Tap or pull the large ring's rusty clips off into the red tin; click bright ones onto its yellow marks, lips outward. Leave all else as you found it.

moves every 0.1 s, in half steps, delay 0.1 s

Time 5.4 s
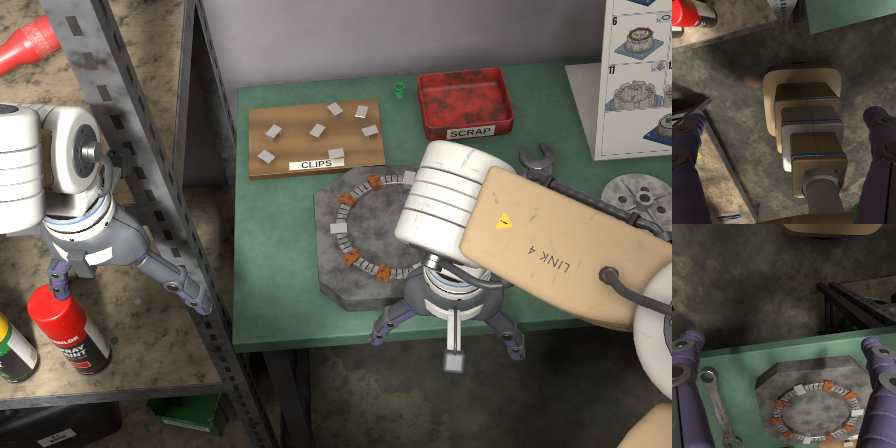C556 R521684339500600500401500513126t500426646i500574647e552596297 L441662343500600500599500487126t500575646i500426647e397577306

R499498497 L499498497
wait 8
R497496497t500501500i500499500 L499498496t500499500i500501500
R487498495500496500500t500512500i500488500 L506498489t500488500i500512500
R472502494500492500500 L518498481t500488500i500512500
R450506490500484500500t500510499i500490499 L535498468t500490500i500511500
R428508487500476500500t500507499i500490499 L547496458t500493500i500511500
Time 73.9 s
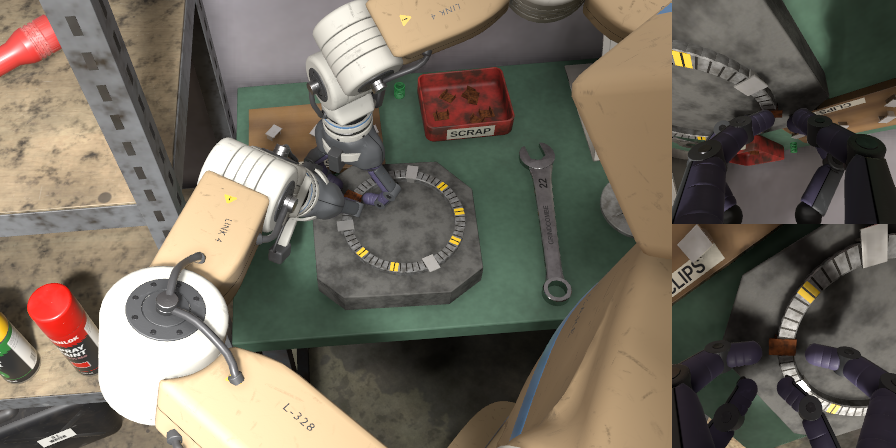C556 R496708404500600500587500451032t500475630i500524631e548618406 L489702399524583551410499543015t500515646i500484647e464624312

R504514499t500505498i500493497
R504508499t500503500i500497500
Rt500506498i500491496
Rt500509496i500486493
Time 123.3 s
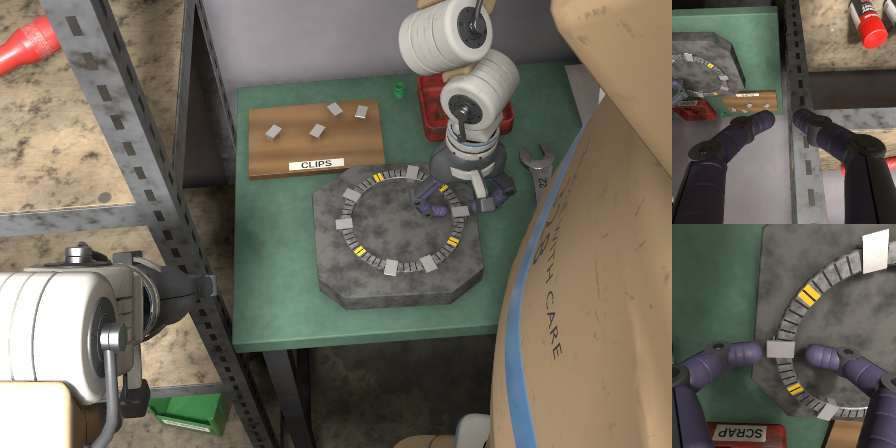C556 R530707396498600500401498488031t500476630i500523631e541616444 L455647337496583556400500493014t500515646i500485647e466589245

R473500499501506498500
R486506497
R497508497501500498500
R501510498
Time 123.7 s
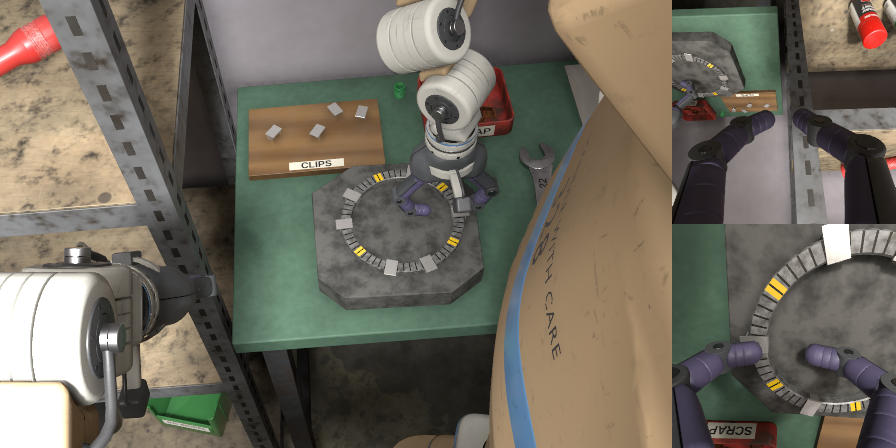C556 R525707396499600500400499491031t500476630i500523631e537616443 L455647337496583556400500493014t500515646i500485647e466589245

R501512498
R501516498
R498516499t500499503
Rt500498505
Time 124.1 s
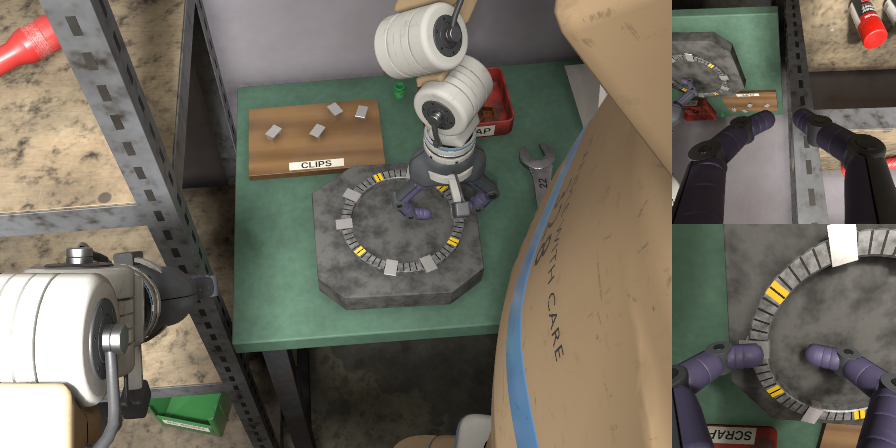C556 R526709396501600500400501491030t500477626i500523631e537617443 L455647337496583556400500493014t500515646i500485647e466589245

Rt500498507
hold
Rt500498508
R499506497t500498508
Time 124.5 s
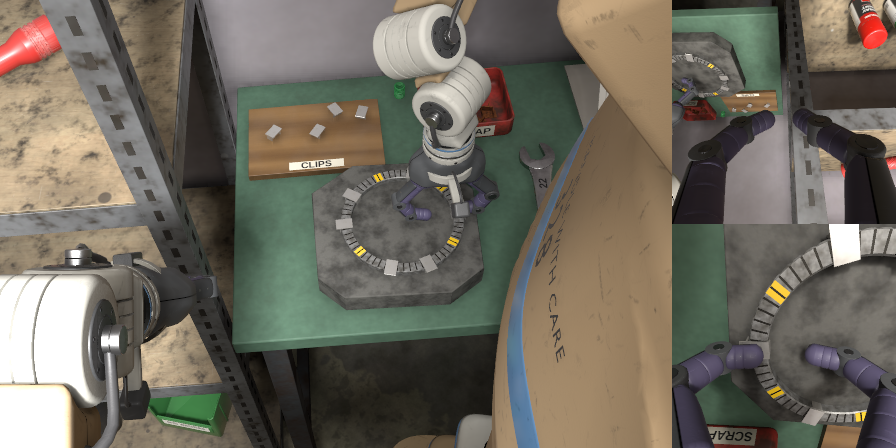C556 R526709396502600500400502491030t500477626i500523631e537617442 L455647337496583556400500493014t500515646i500485647e466589245

R497492497t500497508
R491476507499506504500t500497508
R483456524499516504500
R472452543501526503500t500500499
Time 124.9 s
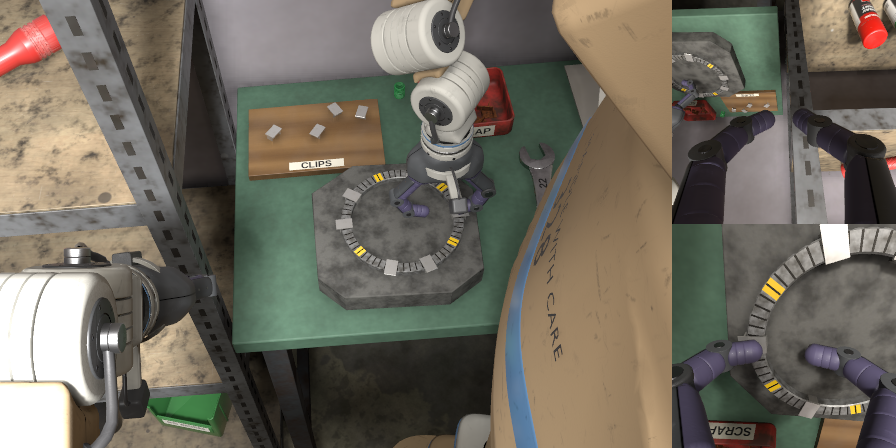C556 R524707397501600500400501493032t500475634i500523631e537615443 L455647337496583556400500493014t500515646i500485647e466589245

R460470562502538501500t500501496
R449488575500544500500t500502496
R447494576500546500500t500501497
R446496578502546501500
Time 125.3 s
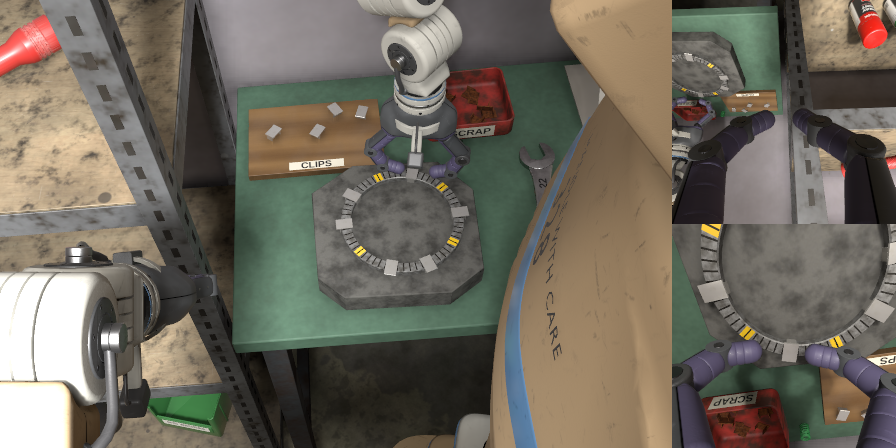C556 R515701410501600500402501519031t500475631i500523631e544607448 L455647337496583556400500493014t500515646i500485647e466589245

R448496579501546503500
R448496579501546503500
R449496577502546501500
R447498576502546501500
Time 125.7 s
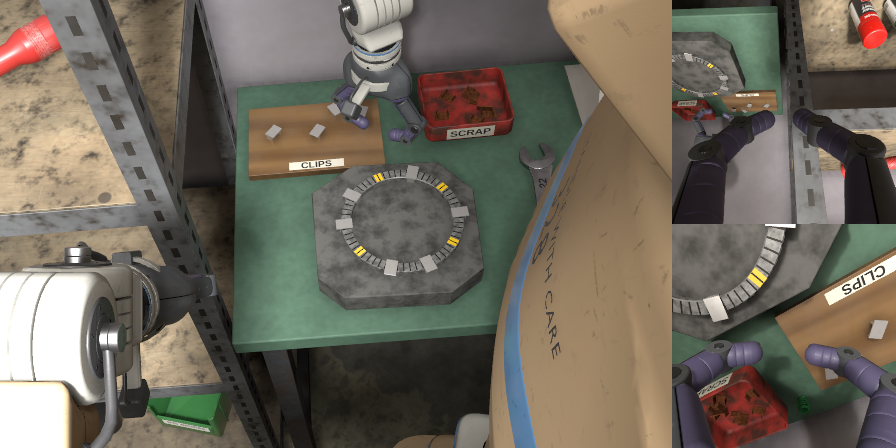C556 R503700428500600499414500552031t500476630i500523631e545605449 L455647337496583556400500493014t500515646i500485647e466589245

R447500576502546501500
R454512568502540501500
R465534555502532501500
R480542533502520501500
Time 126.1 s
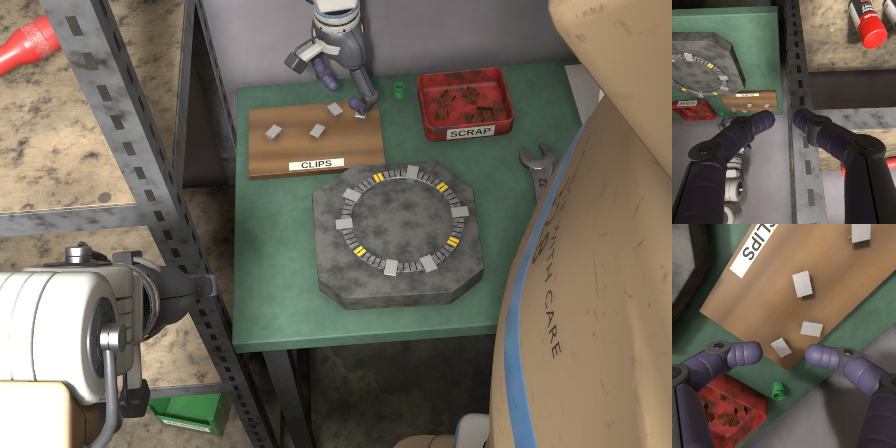C556 R491702445500600499437501577031t500476630i500523631e538607446 L455647337496583556400500493014t500515646i500485647e466589245

R491536512e475518482
R502522501504502501500e484510490
R503508497
R503500497
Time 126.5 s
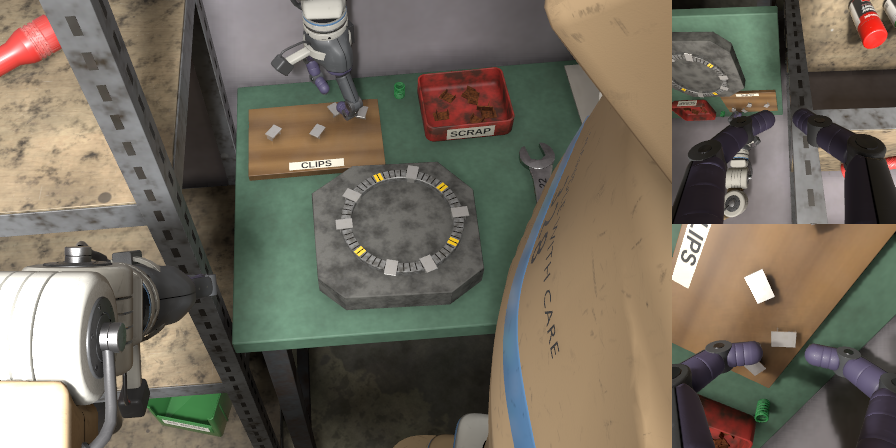C556 R488710450500600500444500583031t500476630i500523631e533610443 L455647337496583556400500493014t500515646i500485647e466589245

hold
hold
R501510496498500499500
R501522498496500499500
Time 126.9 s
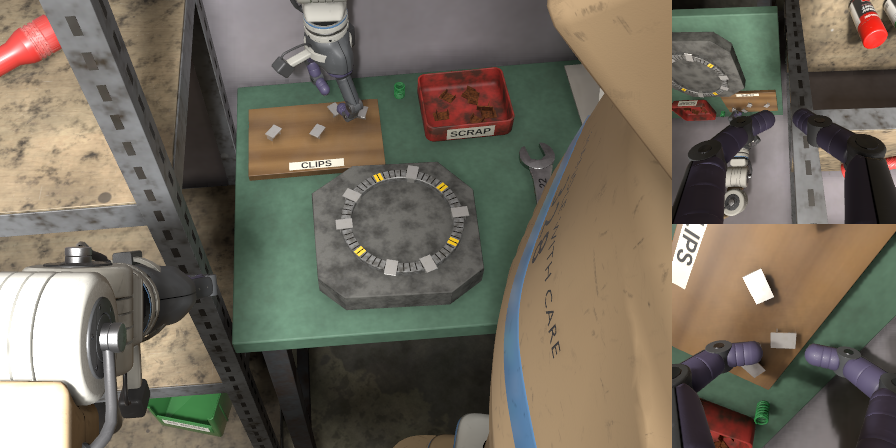C556 R488711450500600500444500583031t500476630i500523631e533611443 L455647337496583556400500493014t500515646i500485647e466589245

R501524498496498499500
R503518497
R503510497
Rt500505500i500495500
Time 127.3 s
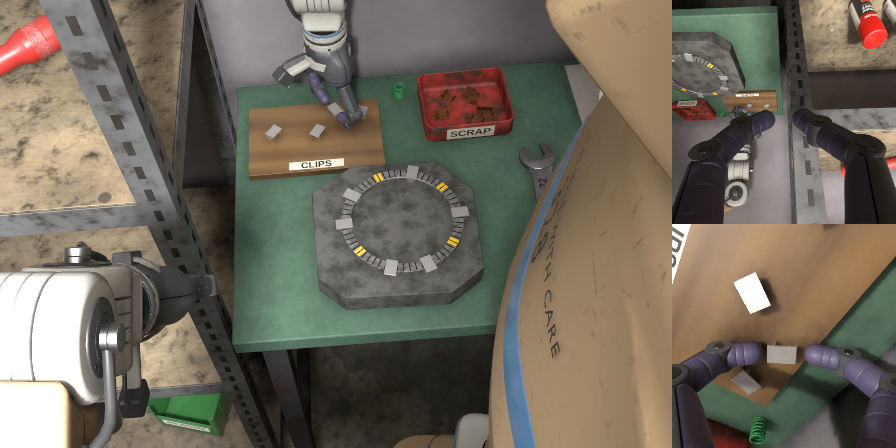C556 R488716450501600498444503582031t500476630i500523630e530614440 L455647337496583556400500493014t500515646i500485647e466589245

R504500495i500496501
Ri500496501
Rt500502500i500496501
Rt500502500i500496501
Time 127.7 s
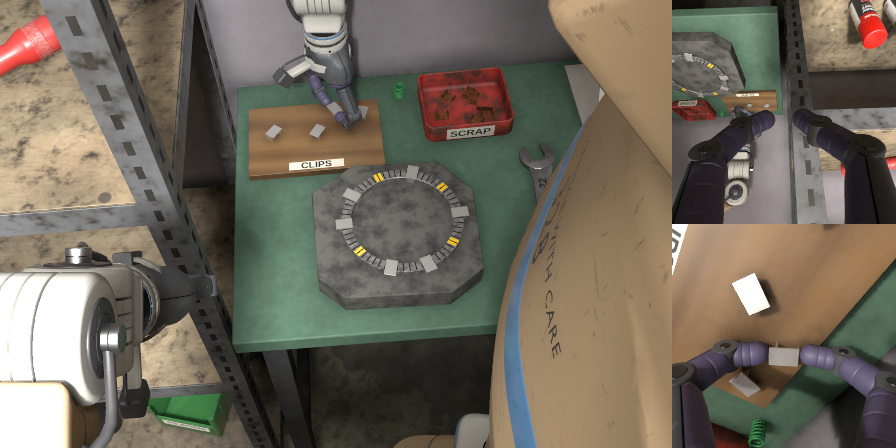C556 R488716450501600498444502583022t500481630i500519630e530614440 L455647337496583556400500493014t500515646i500485647e466589245

Rt500503500i500496501
Rt500499500i500499500
Rt500501499i500496499
R504496495t500502498i500495498
R504484495
R504466495t500504498i500495498
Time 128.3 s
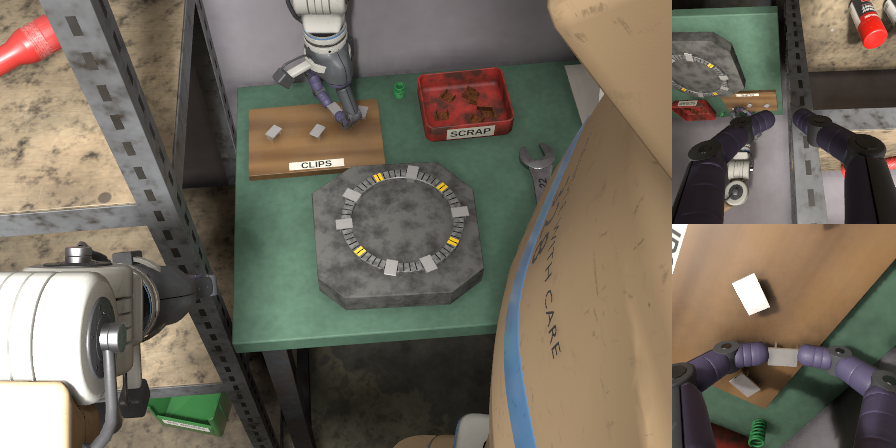C556 R488716450501600498443502582019t500481629i500517630e530614440 L455647337496583556400500493014t500515646i500485647e466589245

R510440489500492500500t500504499
R520424480500478500500
R535442462500458500500i500494498
R550468444500438500500
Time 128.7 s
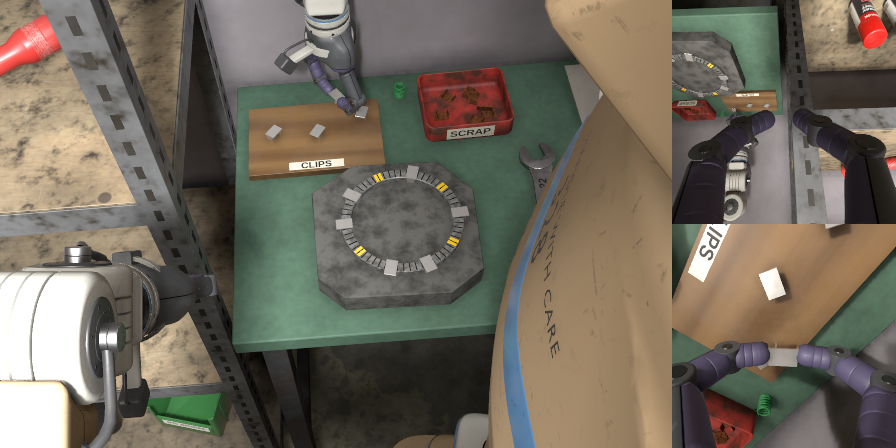C556 R490706448501600498437502578018t500482629i500517630e536608445 L455647337496583556400500493014t500515646i500485647e466589245

R557486436500430500500
R557494436500430500500e526486511
R557498438500428500500e523492508
R557498436497428501500e521498506
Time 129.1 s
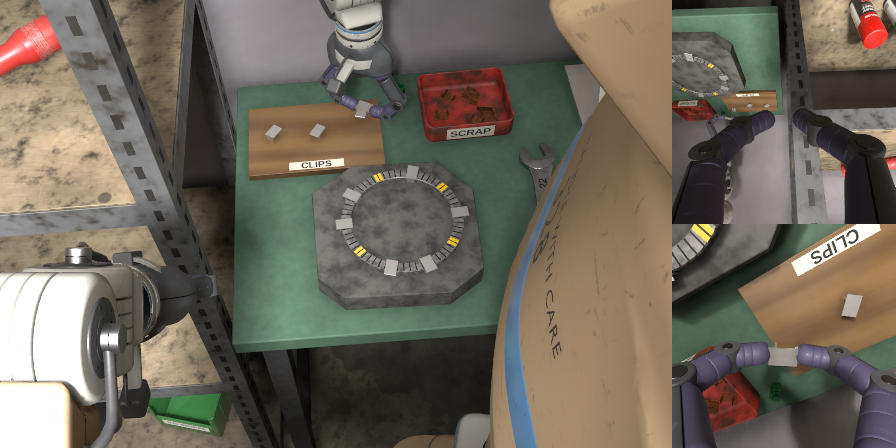C556 R503702433501600500405501532018t500482630i500516630e546604449 L455647337496583556400500493014t500515646i500485647e466589245

R557498438498430499500
R557496436500428500500
R555496435500428500500
R557500436500430500500
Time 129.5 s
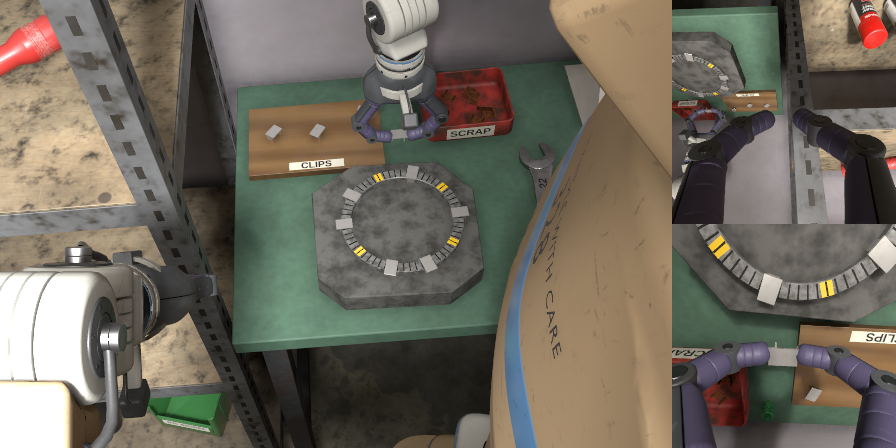C556 R513702422500600500401500485018t500482630i500516630e549604450 L455647337496583556400500493014t500515646i500485647e466589245

R553504441500434500500
R547510447500442500500
R529518466498464499500
R512524485498486499500
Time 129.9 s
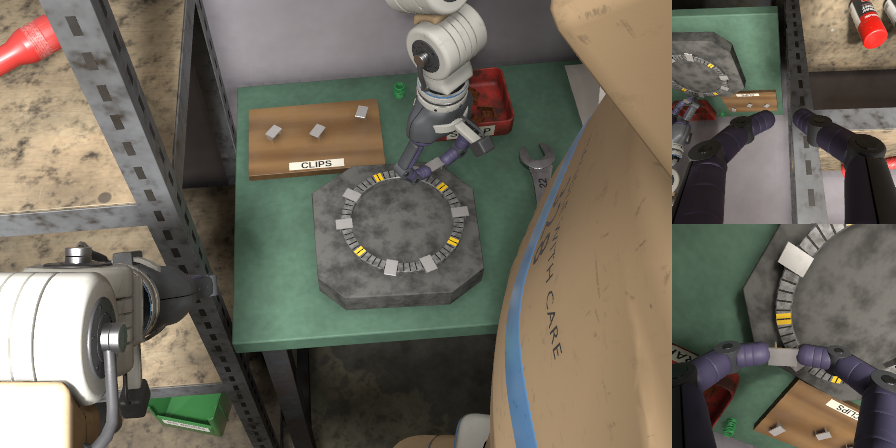C556 R526704408500600500423500436018t500482630i500516630e549608449 L455647337496583556400500493014t500515646i500485647e466589245

R504516495
hold
hold
hold
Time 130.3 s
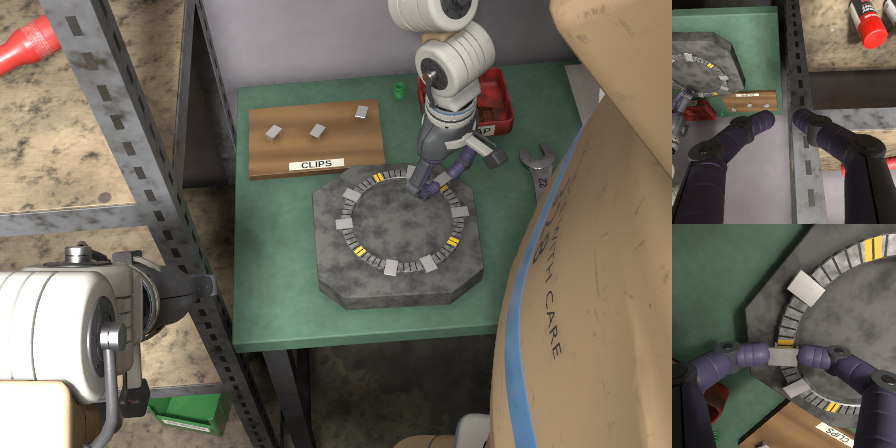C556 R526707407500600499425500434018t500482630i500516630e548610449 L455647337496583556400500493014t500515646i500485647e466589245

R502498494506496494500
R501502492511490487500
R499504491514492484500e424514470
R499504496514498486500e434508472
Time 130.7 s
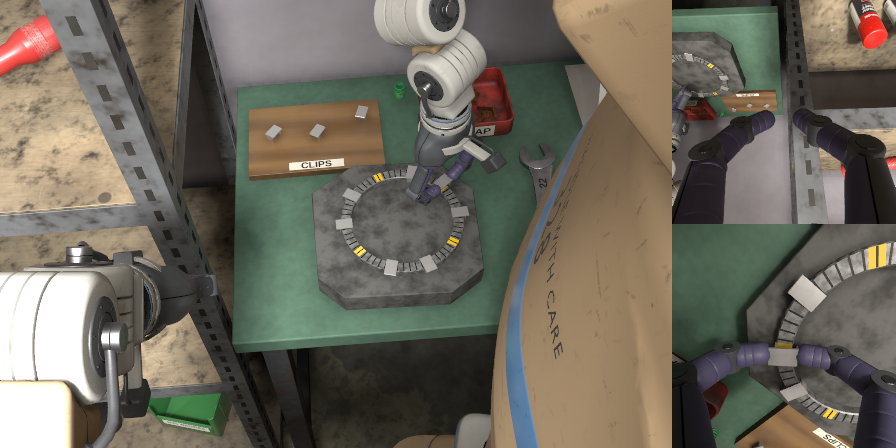C556 R526708407506600505428508431018t500482630i500516630e543611446 L455647337496583556400500493014t500515646i500485647e466589245

R502500501
R506498502499500502500
R508500501492500510500
R505504498486500514500
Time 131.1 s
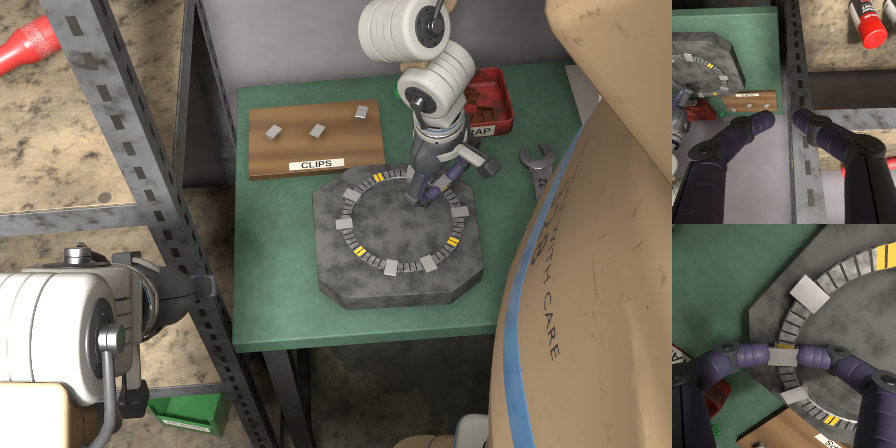C556 R527708407509599508428512431018t500482630i500516630e536612444 L455647337496583556400500493014t500515646i500485647e466589245

R503504499486500516500
R503502499488500515500
R501500498
R501498498
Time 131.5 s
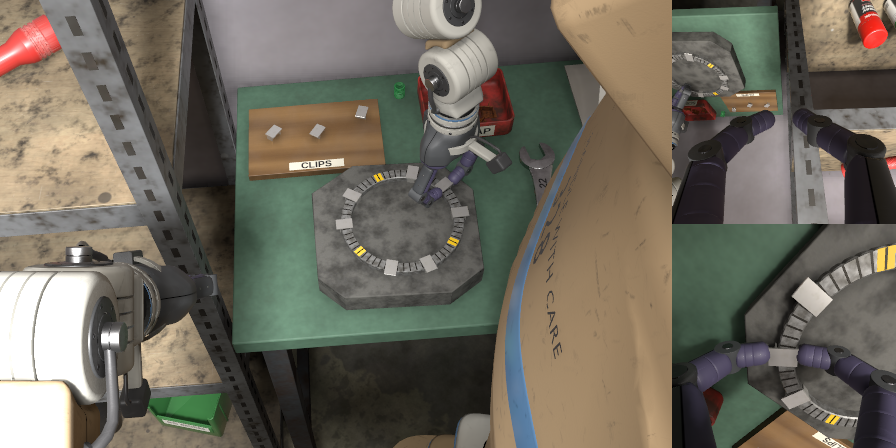C556 R527710407499600499428498431018t500482630i500516630e549610449 L455647337496583556400500493014t500515646i500485647e466589245

R501496498499500502500
hold
hold
Rt500502499i500496498
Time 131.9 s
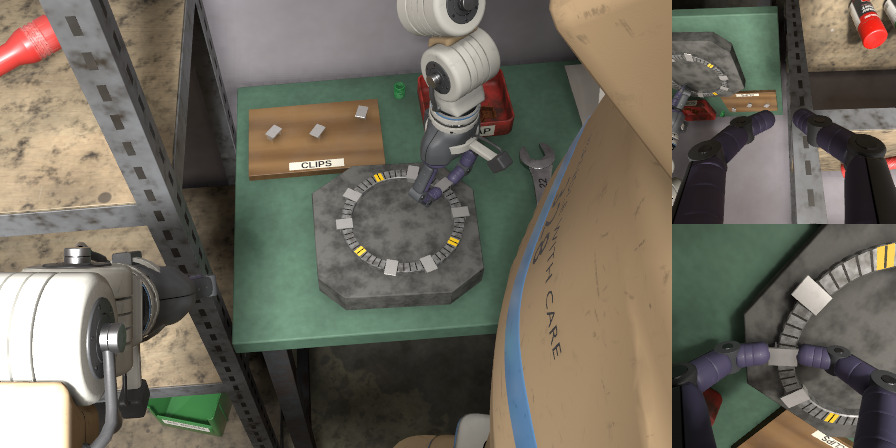C556 R527710407498600498428497431018t500482630i500516630e550610449 L455647337496583556400500493014t500515646i500485647e466589245

Rt500501500i500498500
Rt500499500i500501500
Rt500497500i500503500
Rt500495500i500505499
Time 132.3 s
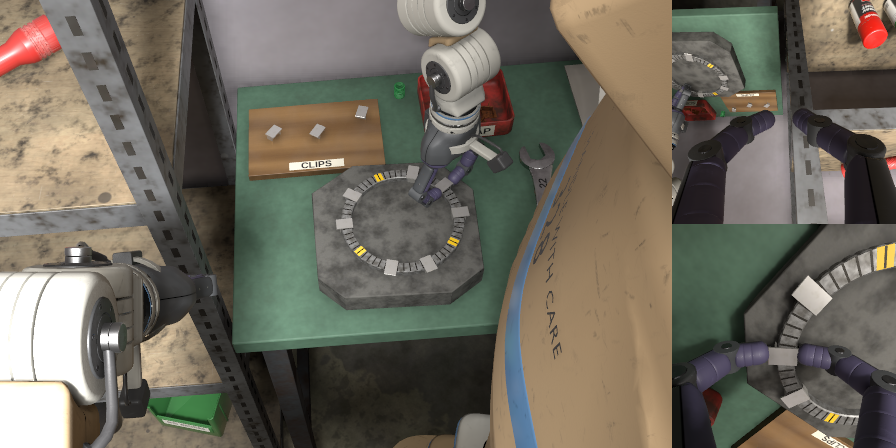C556 R527710407498600498428497431020t500481630i500518630e550610449 L455647337496583556400500493014t500515646i500485647e466589245

Rt500495500i500506500
Rt500497500
Rt500499500i500502501
hold
hold
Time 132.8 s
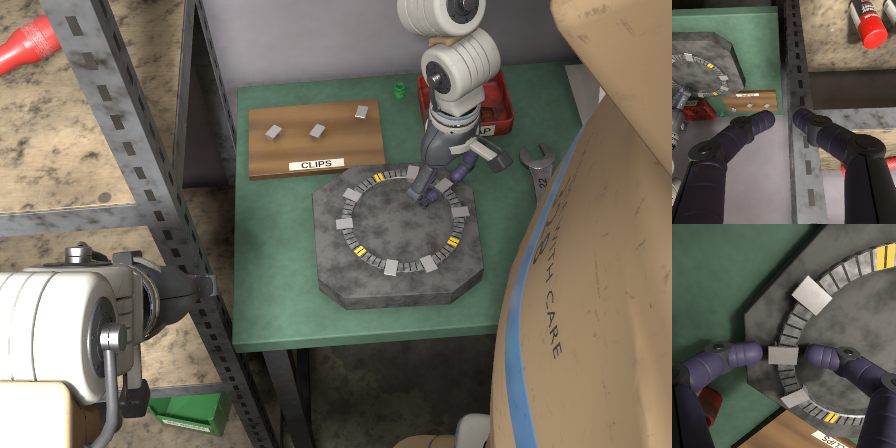C556 R527710407498600498428497431031t500476630i500523631e550610449 L455647337496583556400500493014t500515646i500485647e466589245

R501492498
R501486498
R498482495
R491480490501502498500
R483486483503506497500
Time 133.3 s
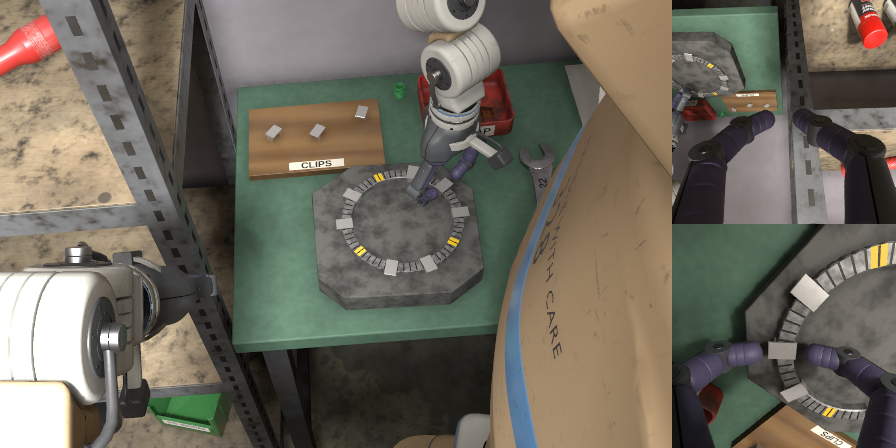C556 R526708407498600498428497431031t500476630i500523631e550609449 L455647337496583556400500493014t500515646i500485647e466589245

R477494481503508497500
R484502486
R493508491
R499510496
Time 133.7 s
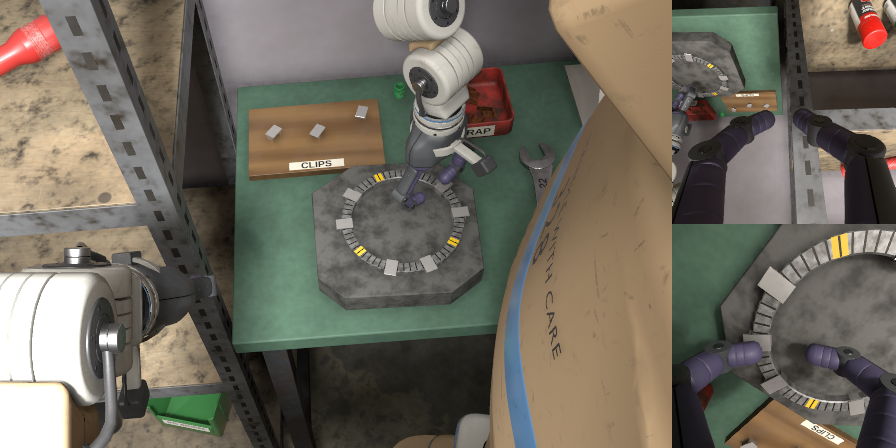C556 R522707404500600499425499434031t500476630i500523631e543610447 L455647337496583556400500493014t500515646i500485647e466589245

R503512499
R501514496500500500500
R499518496
R499516496t500499504
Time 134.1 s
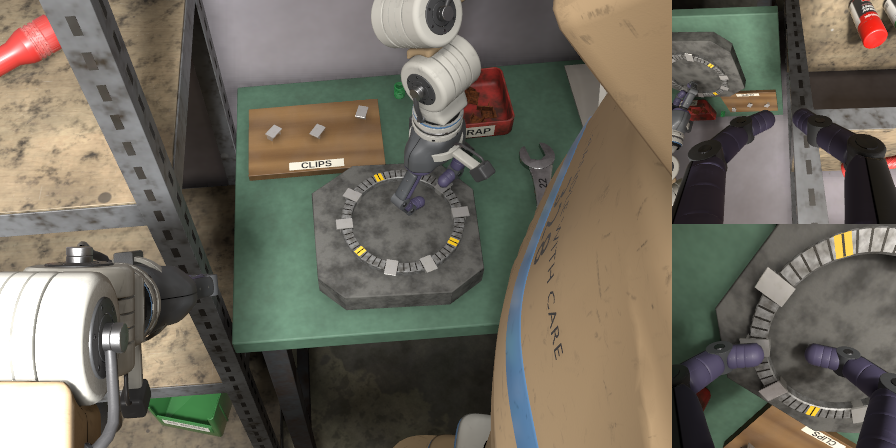C556 R522709404500600500425500434030t500477627i500523631e542612446 L455647337496583556400500493014t500515646i500485647e466589245

Rt500498506
Rt500498507
Rt500497508
R498508495t500497509
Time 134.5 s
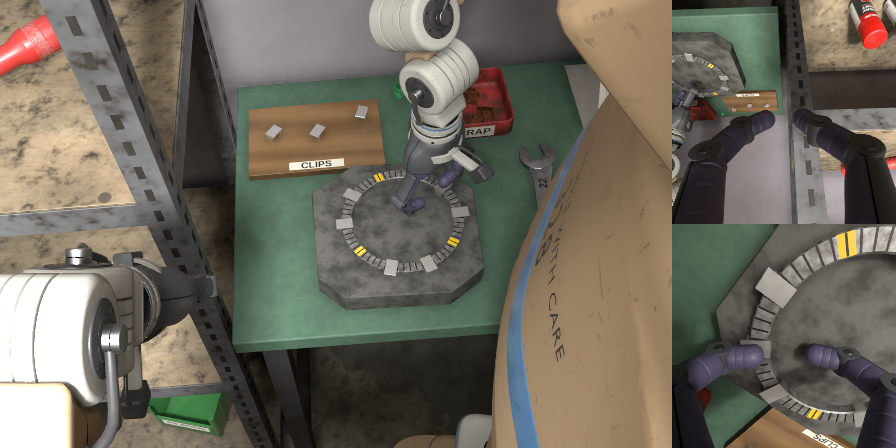C556 R522709404501600501425501434030t500477625i500523631e541612446 L455647337496583556400500493014t500515646i500485647e466589245

R498498495
R498484499t500497509
R488468521499492502500t500497507
R477456547499482502500
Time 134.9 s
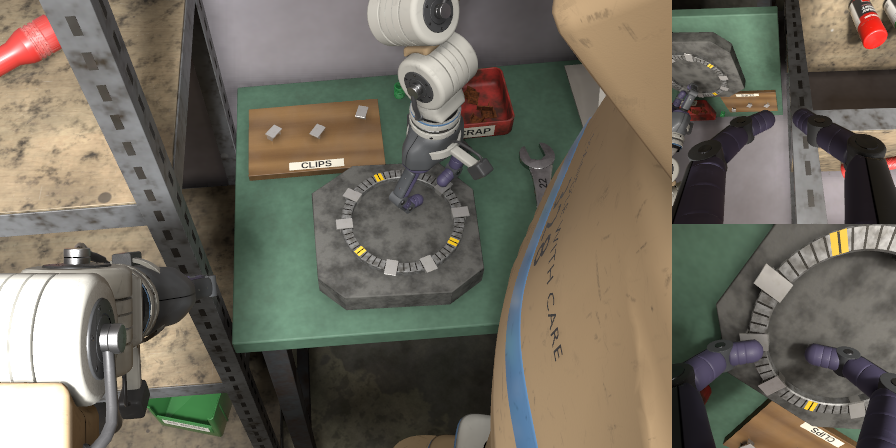C556 R521707405501600500425501433032t500475634i500523631e541611446 L455647337496583556400500493014t500515646i500485647e466589245

R467464569499472502500t500501497
R457482584500466500500t500502495e523468513
R453494589500464500500t500502495e511480506
R452496591500464500500e501486503
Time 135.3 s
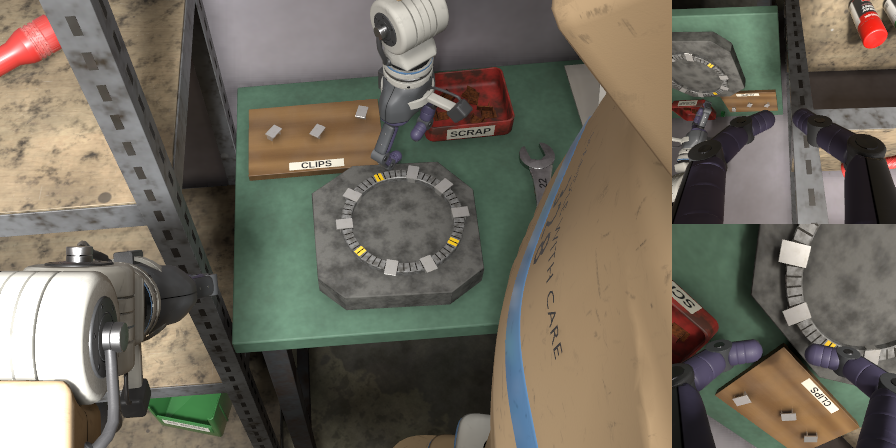C556 R511701424500600500445500417031t500476631i500523631e548603450 L455647337496583556400500493014t500515646i500485647e466589245

R452498591500464500500
R453502589502464501500
R462518576502468501500
R469532561502476501500
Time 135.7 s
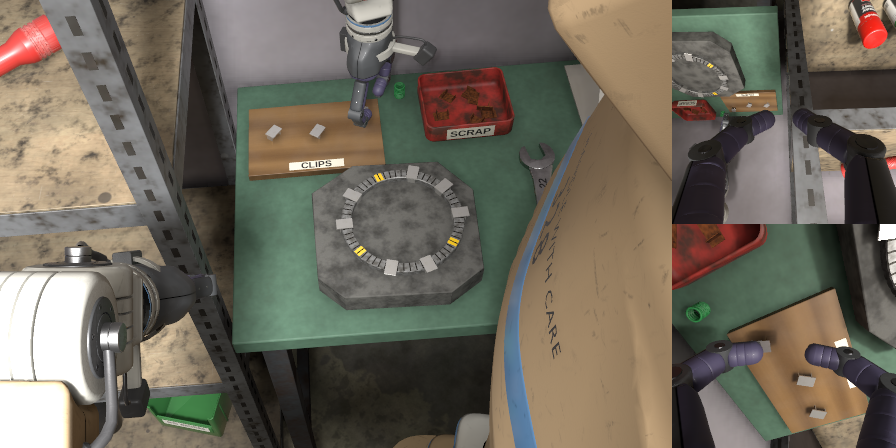C556 R502702442500600499465499406031t500476630i500523631e546602450 L455647337496583556400500493014t500515646i500485647e466589245

R484536532502486501500
R497530508
R503516497
hold
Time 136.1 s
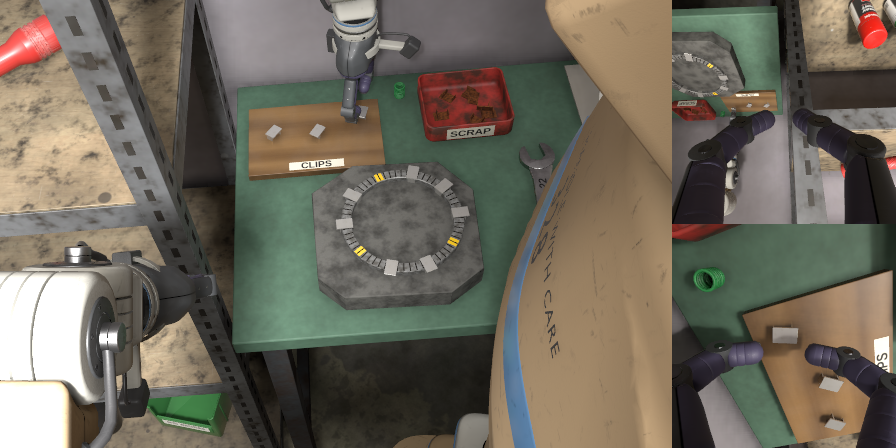C556 R498710448501600499474499403031t500476630i500523631e541605447 L455647337496583556400500493014t500515646i500485647e466589245

hold
hold
R501482498
R501468496500494500500
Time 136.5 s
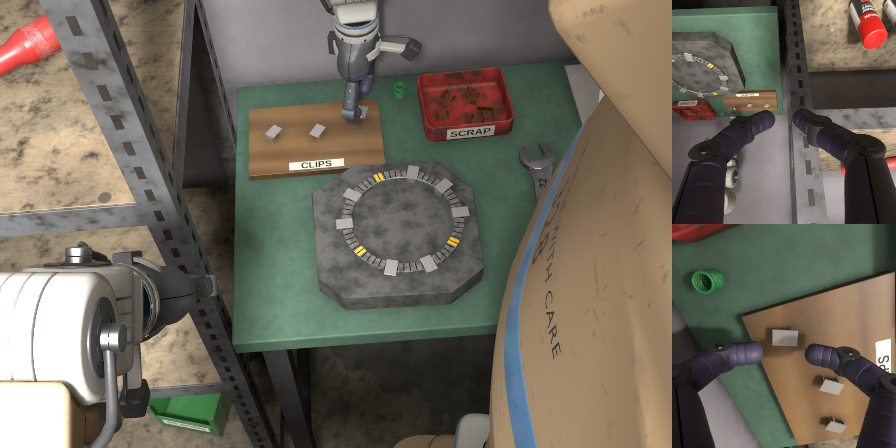C556 R499710448501600500474500404031t500476630i500523631e541606447 L455647337496583556400500493014t500515646i500485647e466589245

R496464494500468500500
R489468490500436500500
R483480488500416500500
R481490487500406500500
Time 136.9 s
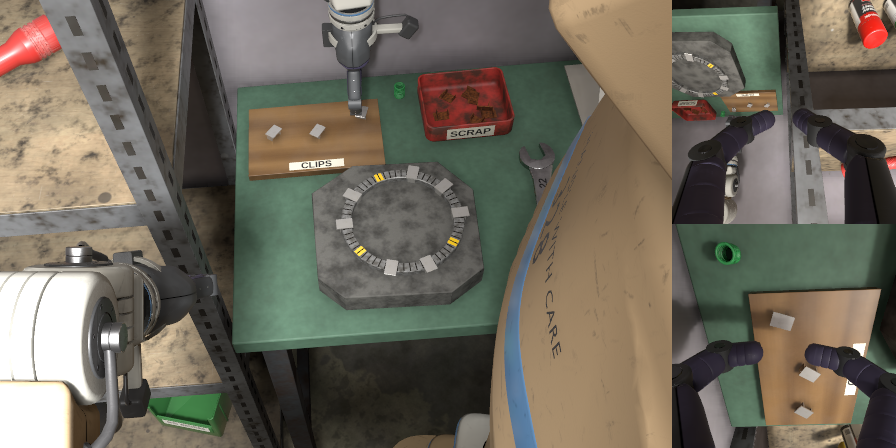C556 R497703447500600500507500400031t500476630i500523631e541603448 L455647337496583556400500493014t500515646i500485647e466589245

R481494487500400500500e472490490
R481496487500400500500e466486488
R483496488500402500500
R481496487500402500500
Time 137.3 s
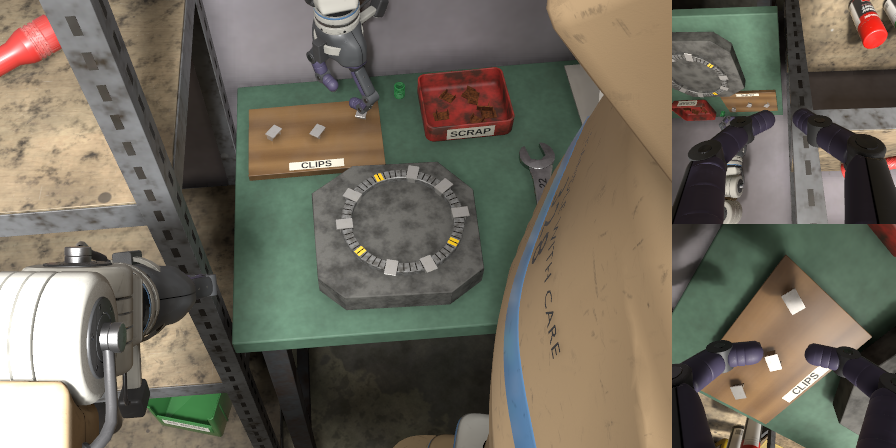C556 R492703445500600500573499432031t500476630i500523631e536600446 L455647337496583556400500493014t500515646i500485647e466589245

R481496487500402500500
R483496488500400500500
R481496487499400502500
R481496487500400500500
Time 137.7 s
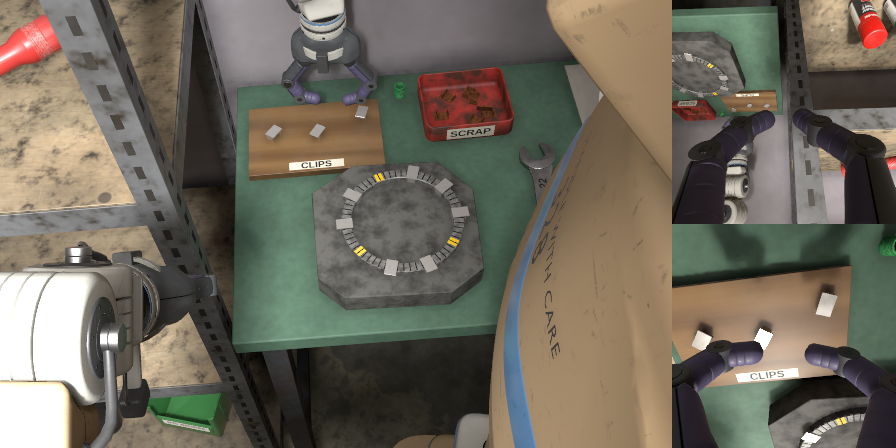C556 R487703442500600500599500510031t500476630i500523631e530598443 L455647337496583556400500493014t500515646i500485647e466589245

R481496487500400500500
R483500488500402500500e474504484
R485510488499410502500e481516487
R487522489499422502500
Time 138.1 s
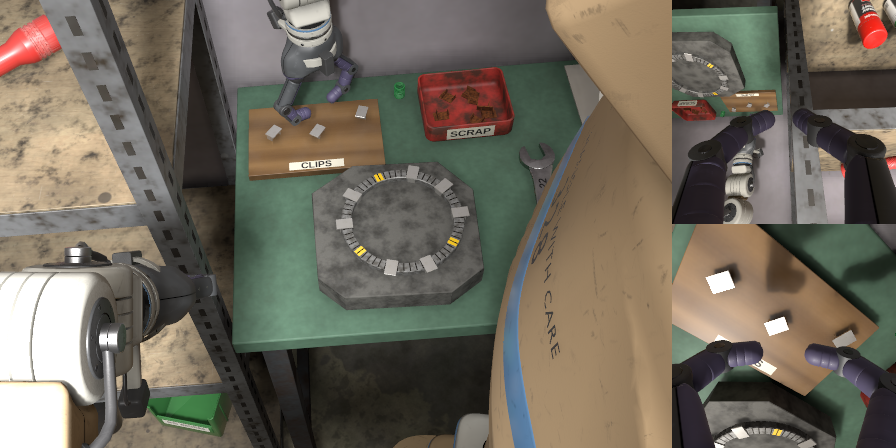C556 R483704440501600500573500568031t500476630i500523631e526598441 L455647337496583556400500493014t500515646i500485647e466589245

R493528491500454500500
R499528496502484501500
R503516497
hold
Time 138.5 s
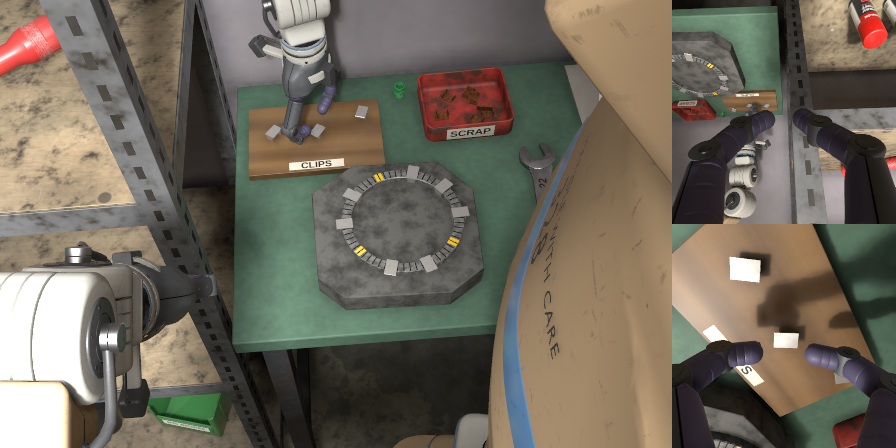C556 R482710439500600500551500586031t500476630i500523631e522602438 L455647337496583556400500493014t500515646i500485647e466589245

hold
hold
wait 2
R503510499497500501500
R503522499495500502500
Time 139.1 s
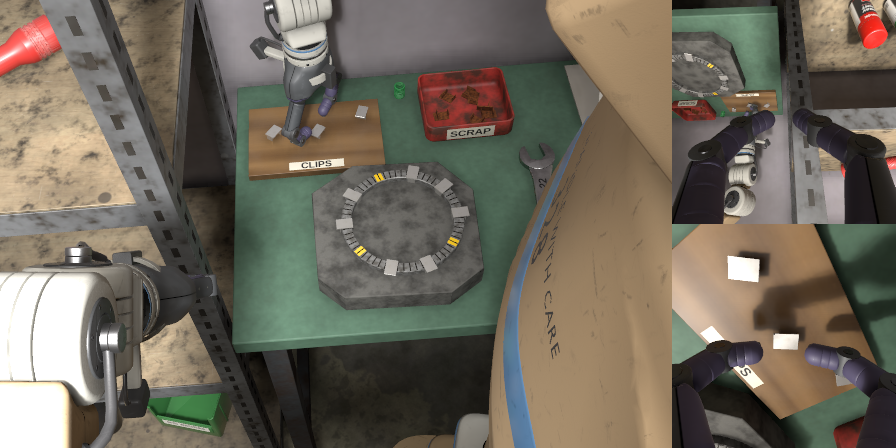C556 R482711439500600500551500586031t500476630i500523631e522602438 L455647337496583556400500493014t500515646i500485647e466589245

R503524499
R503518499
R503510497
Rt500504500i500495500
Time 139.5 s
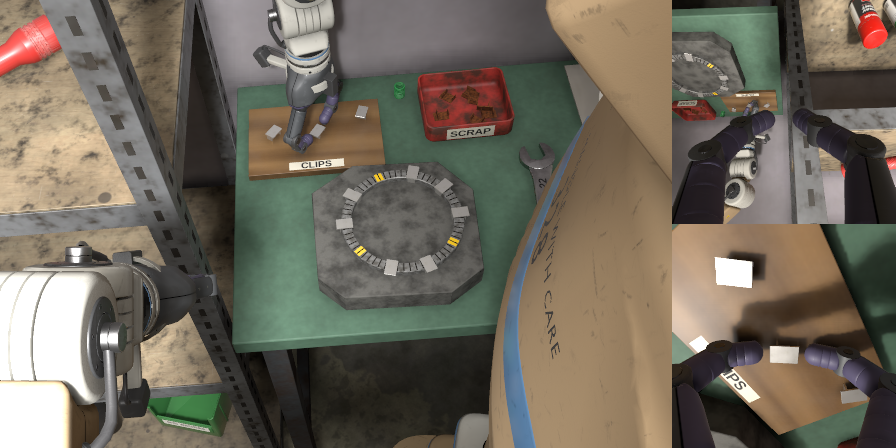C556 R482716439499600498551502586031t500476630i500523631e522606437 L455647337496583556400500493014t500515646i500485647e466589245

R501500496
Rt500504500i500495500
Rt500503500i500496501
Ri500496501
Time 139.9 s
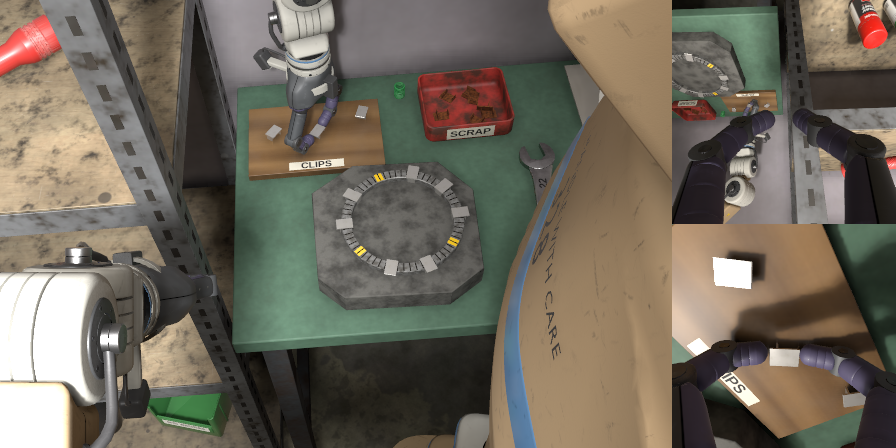C556 R482716439499600498551502586023t500480630i500519630e522607437 L455647337496583556400500493014t500515646i500485647e466589245

Rt500499500i500499501
Rt500500499i500498499
Rt500502498i500495498
R503496497
R503484497t500504499i500495499
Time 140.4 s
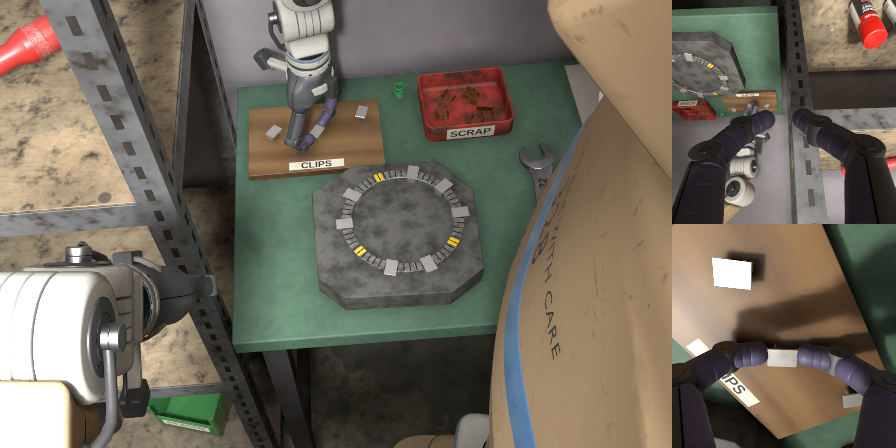C556 R482717439499600498551502586019t500481629i500516629e522607437 L455647337496583556400500493014t500515646i500485647e466589245

R504466495500504500500
R508442490500516500500i500495498
R514432484500532500500i500494498
R522448474501558498500
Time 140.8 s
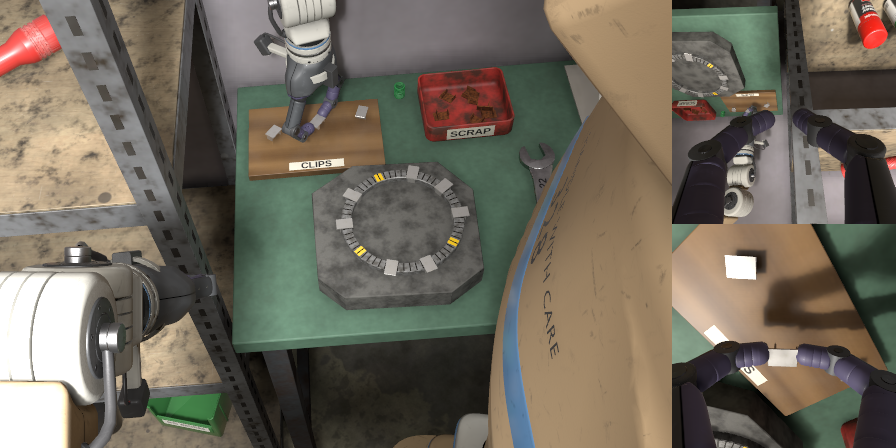C556 R482708438498600498558503581018t500481630i500516630e524602440 L455647337496583556400500493014t500515646i500485647e466589245

R530472464499580497500
R534490459499588497500
R534496459501590498500
R534498459501592498500
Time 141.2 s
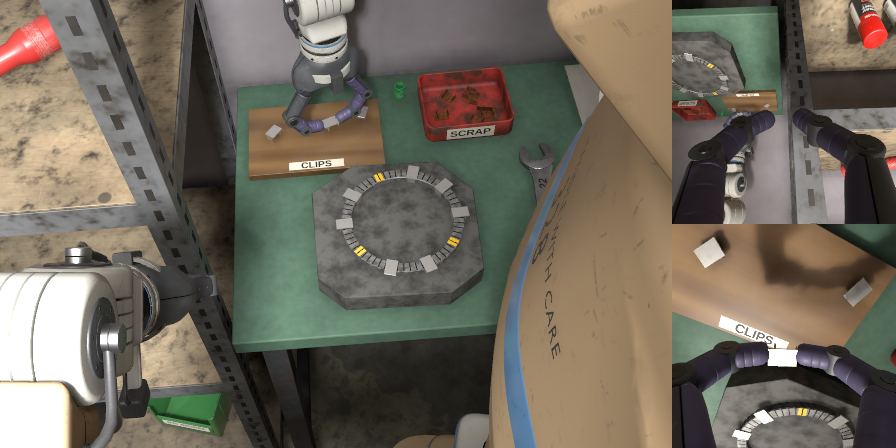C556 R489703431499600499594502535018t500481630i500516630e531600444 L455647337496583556400500493014t500515646i500485647e466589245

R534496459499592497500
R534496459499592497500e506506502
R534498459501592498500
R531498460501592498500
